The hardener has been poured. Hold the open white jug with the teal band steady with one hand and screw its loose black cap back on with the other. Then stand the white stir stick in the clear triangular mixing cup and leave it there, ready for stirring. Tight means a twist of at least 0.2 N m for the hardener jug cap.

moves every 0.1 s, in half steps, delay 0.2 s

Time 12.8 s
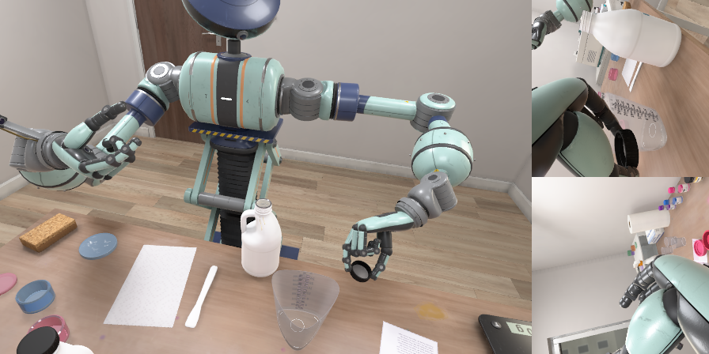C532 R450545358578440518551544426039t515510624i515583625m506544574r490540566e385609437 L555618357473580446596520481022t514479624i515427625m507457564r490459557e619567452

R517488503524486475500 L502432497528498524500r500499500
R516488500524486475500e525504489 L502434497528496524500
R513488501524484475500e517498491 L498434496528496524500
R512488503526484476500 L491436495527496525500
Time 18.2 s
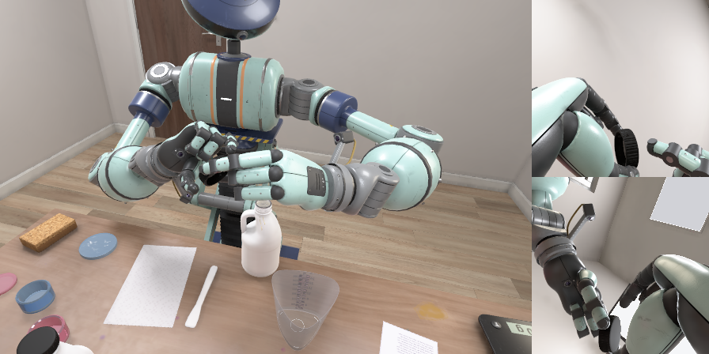C532 R485551339531484406566433534039t515510624i515583625m506544574r490540566e402610430 L488552333404519518526562574023t514479624i515427625m507456563r490457556e589571407

R508488484
hold
R502496501
hold
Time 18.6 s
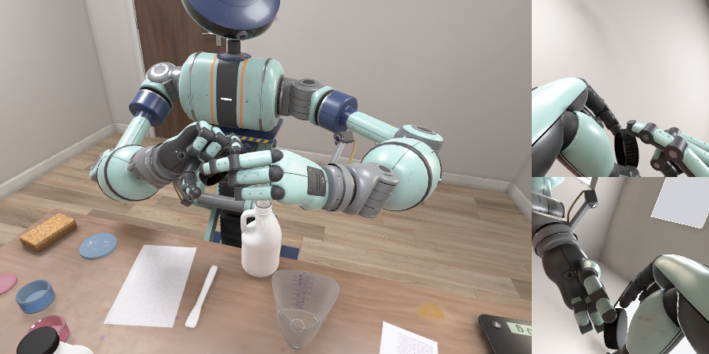C532 R486549334531484406566433534039t515510624i515583625m506544574r490540566e405606427 L488552333404519518526562574023t514479624i515427625m507456563r490457556e589571407

hold
R501498503
Rt500503500i500498500
Rt500506500i500495500
Rt500506500i500495500
Rt500504500i500495500
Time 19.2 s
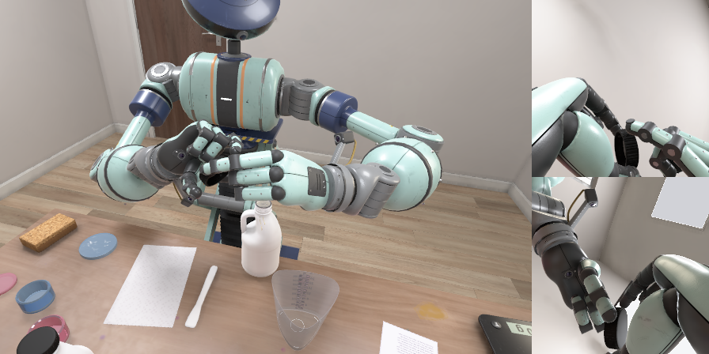C532 R486549334531484406566433534037t515511624i515582625m506544574r490540566e405606427 L488552333404519518526562574023t514479624i515427625m507456563r490457556e589571407

Rt500503500i500495500
Rt500503500i500495500
Rt500504500i500495500 Lt500492499
Rt500504500i500496500
Rt500504500i500501500
Rt500501500i500499500
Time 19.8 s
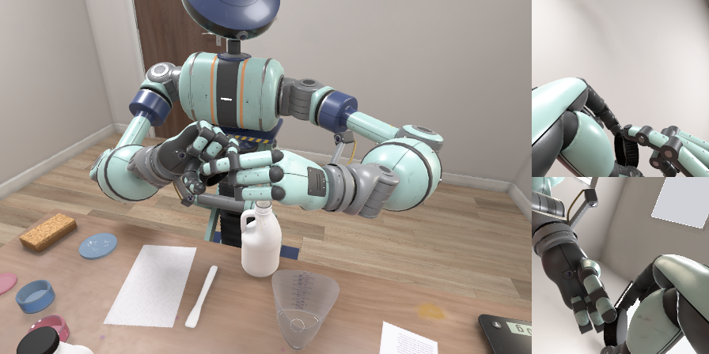C532 R486549334531484406566433534026t515519624i515574625m506544574r490540566e405606427 L488552333404519518526562574023t514479624i515427625m507456563r490457556e589571407

Rt501506499i501492499m500500499r500500499
Rt501513497i501485497m500500497r500500497
Rt502516496i502482496
Rm500500497r500500497
Rt501517497i502482496m500500497r500500497
Rm500500497
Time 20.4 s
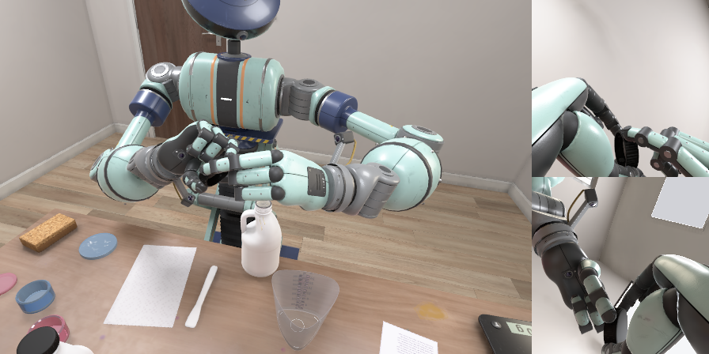C532 R486549334531484406566433534022t515522624i515573625m506544571r490540564e405606427 L488552333404520518526562574023t514479625i515427625m507456563r490457556e589571407

Rm500500497r500500497
Lt500493499i500506499
Rt501517496m500500497r500501497 L502498504t500498500i500502500
Lt500501500i500499500
Rm500500497r500501498 L505496503
Lt500501500i500499500
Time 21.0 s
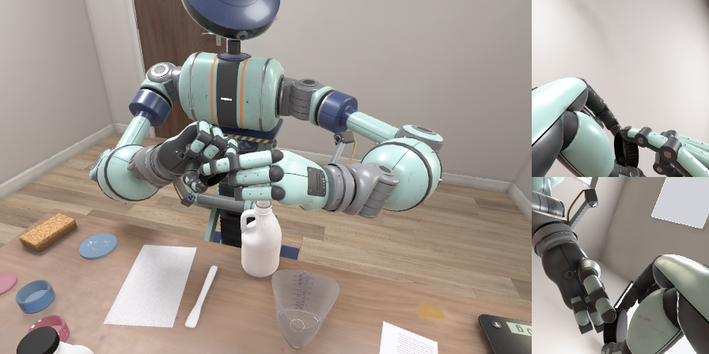C532 R486549334531484406566433534022t515521625i515572625m506544567r490541559e405606427 L488552333404520518526562574024t514479625i515426626m507456563r490457556e589571407

Rm500501498r500501499 L505498503t500501500
L506498501t500503500i500497500
L522494499t501507500i501494500m500501503r500501503
R500498507r500501499 L540490496t501509500i500491500m500500506r500502506
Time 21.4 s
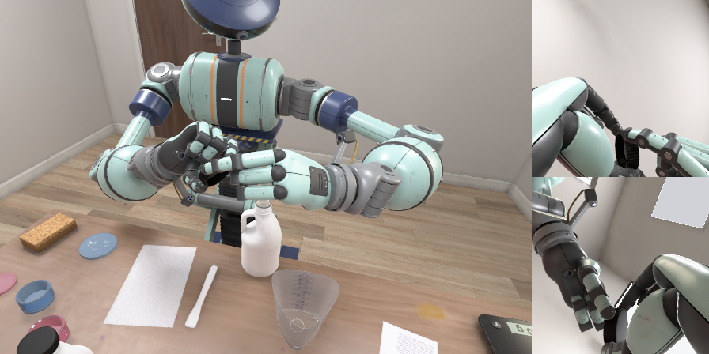C532 R486549334531484406566433534022t515522624i515572625m506544564r490542557e405606427 L489551333404520518526562574026t514481625i515424626m507456563r490457556e589571407

R494502525 L562484493497502498500i500494500m500501507r500502507
R492508544502500504500 L571478494495504492500m500500506r500501505
R499516556511500513500 L550476498490508482500m500500505r500501504
R511522558518500520500 L520478505483512474500
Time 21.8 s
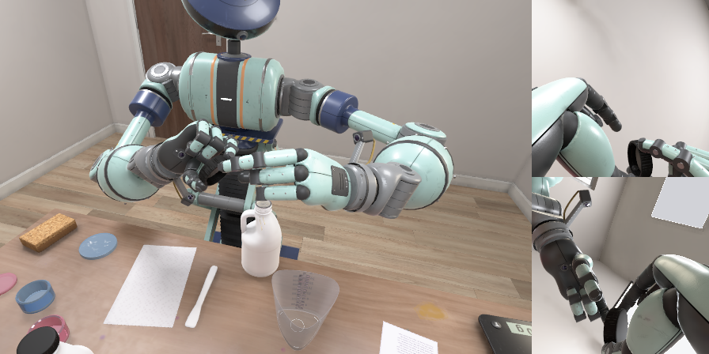C532 R486549336531484406566433534022t515522624i515572625m506545563r490543556e404607428 L496550331404520518527563573038t514489625i515416626m507456569r490459562e592570409

R518528555522500525500 L505482508483514471500
R522532553525500529500 L503482507482514468500
R525532552525500529500 L505484508482514468500
R524532554525500529500 L503484511481514470500
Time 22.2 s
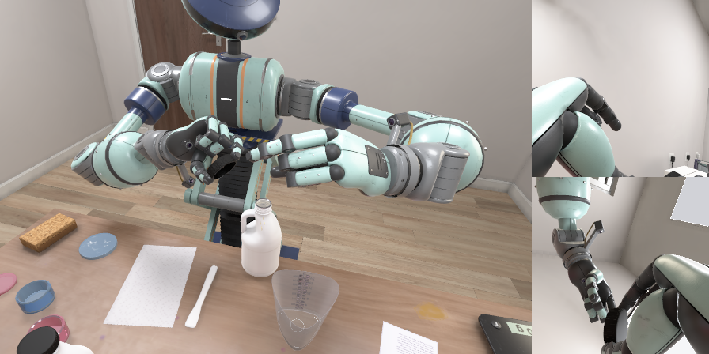C532 R488556348532502405576440525022t515522624i515572625m506545563r490543556e389597429 L504546331412541524546563563040t515491625i515416626m507456574r490460566e589560407

R524532554526500530500 L502492515481514470500
R524530554526500530500 L502498515482514468500
R525532552525500529500 L503506518482514468500
R526534553525500529500 L505512522484514469500
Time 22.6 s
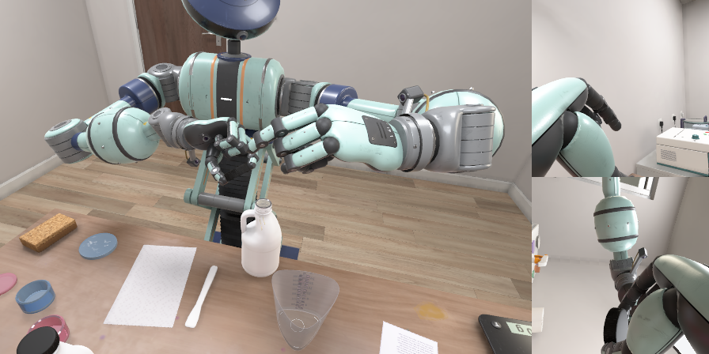C532 R493564359528526408588454514022t515522624i515572625m506545563r490543556e383578427 L506545332426563525566558548040t515491625i515416626m507456574r490460566e584552404

R526534553526500530500 L505522526483512471500
R526532553526500530500 L506528529481512470500
R526532553526500530500 L508538533482514468500
R528534554526500530500 L510544534482514468500
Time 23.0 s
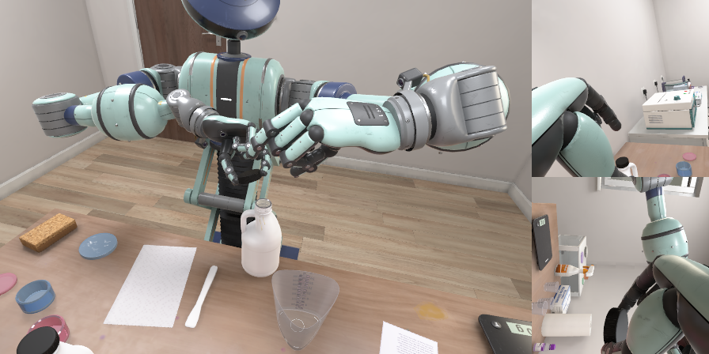C532 R497573370520548414596472507022t515522624i515572625m506545563r490543556e386561425 L507550336445580523582546534040t515491625i515416626m507456574r490460566e583547405

R527536552525500529500 L509552536482514468500
R525538548523500528500 L508556540481514470500
R518546536518500520500 L509562543481514470500
R513554522510500511500 L509562543483514471500
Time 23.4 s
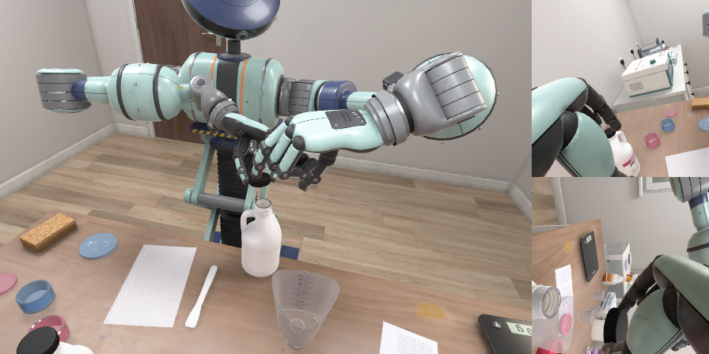C532 R502580380509563423599490504022t515522624i515572625m506545563r490543556e393550424 L510559342465592517593532521040t515491625i515416626m507456574r490460566e585546407

R505550510504500505500 L508560540485512470500
R501540505 L506556536486512473500
R501520503 L506546532487510478500
L505534526490508482500
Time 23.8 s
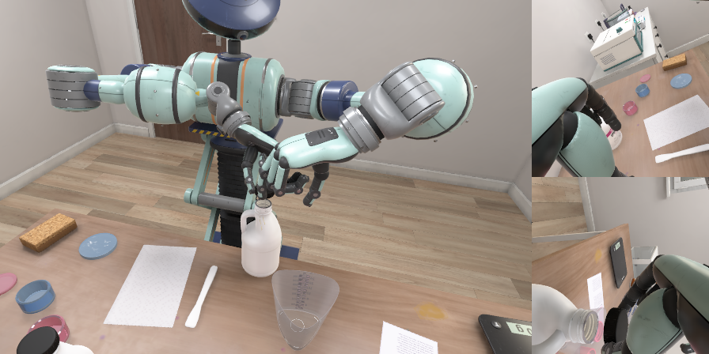C532 R504592385502571429600500503022t515522624i515572625m506545563r490543556e398552421 L514574350490599506599510507040t515491625i515416626m507456574r490460566e591547411

L504518516495504490500
L502506508
hold
R501500503
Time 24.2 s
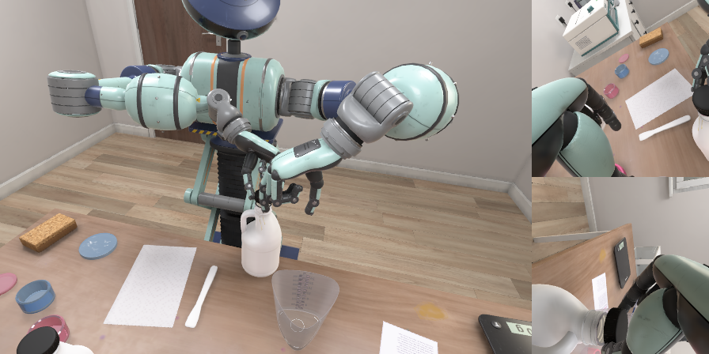C532 R504594385502571429600500503022t515522624i515572625m506545563r490543556e398552421 L515581354500600500600500502040t515491625i515416626m507456574r490460566e592548413

hold
R499504502
R498510499
R498512499
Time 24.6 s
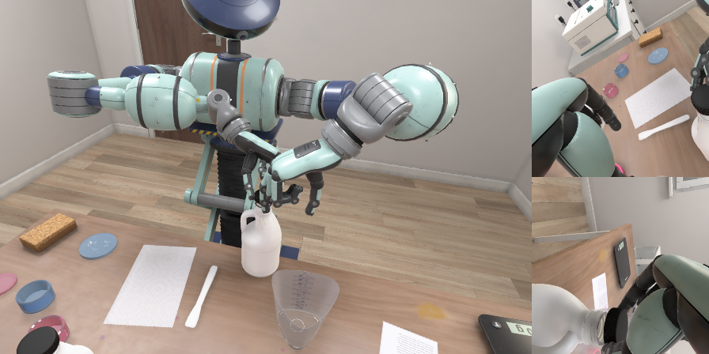C532 R504594385502571429600500503022t515522624i515572625m506545563r490543556e398552421 L515581354500600500600500502040t515491625i515416626m507456574r490460566e593548413

R499512502
R501512503
R502510504
hold
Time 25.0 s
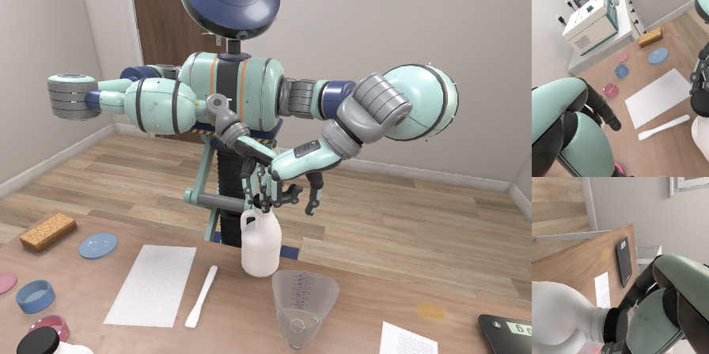C532 R503597384502571429600500503022t515522624i515572625m506545563r490543556e398554421 L515581354500600500600500502040t515491625i515416626m507456574r490460566e592548413

hold
Rt500513497i502486497
Rt500504499i501495499
R501498505t500499500i500501500
R501496505
Ri500501500
R500494507t500499500
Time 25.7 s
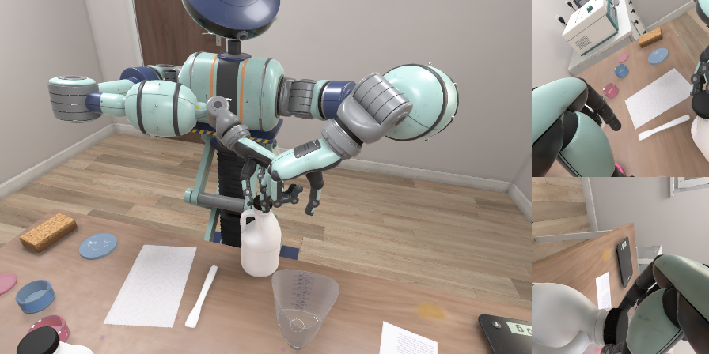C532 R504597384502571429600500503025t515520624i515574625m506545563r490543556e398555421 L515581354500600500600500502040t515491625i515416626m507456574r490460566e592548413

R499492521t500497500i500503500
R499492537t500493500i500506500m500499503r500499503
R499490556t500491500i500509500m500499507r500499505
R500488566t500491500i500510500m500498507r500499505
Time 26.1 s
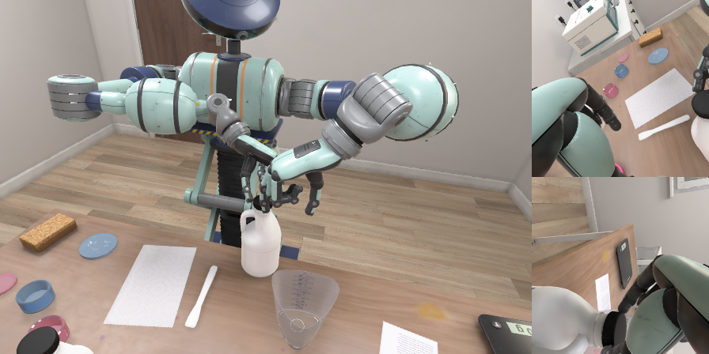C532 R504596387503571429600500503028t515518625i515576625m506545563r490543556e398555421 L515581354500600500600500502040t515491625i515416626m507456574r490460566e592548413

R500492547i500506500m500500506r500499505
Rm500500504r500499505
Rm500501503r500499504
Rm500500502
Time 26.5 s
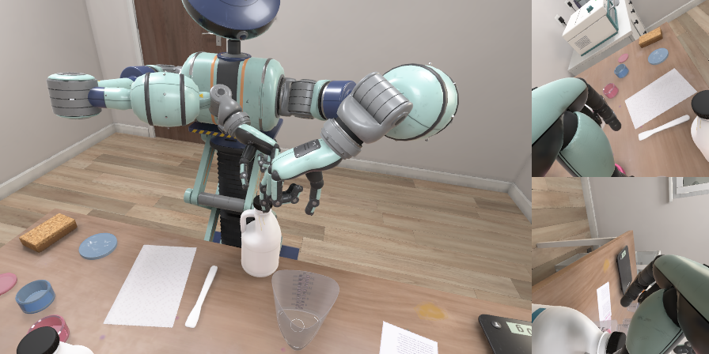C532 R503595397502570429600500503042t514508625i514586625m506543571r490541562e398553421 L515581354500600500600500502040t515491625i515416626m507456574r490460566e592548413

hold
Rt500495500i501507499m500501505r500500502
Rt500480498i502522494m498512524r499501516
Rt500468491i505533488m497546540r497525542
Rt498466485i505531486m498577529r497561545
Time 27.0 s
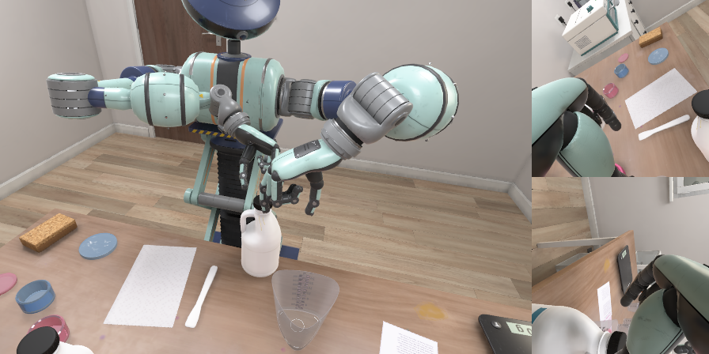C532 R503595396502571429600500503048t515504625i515590625m506544577r490540567e398553421 L515581354500600500600500502040t515491625i515416626m507456574r490460566e592548413

Rt500475484i504522487m500573507r498587519
Rt500488490r500565496
Rt502496495
Rt501499498m500504498r501509495
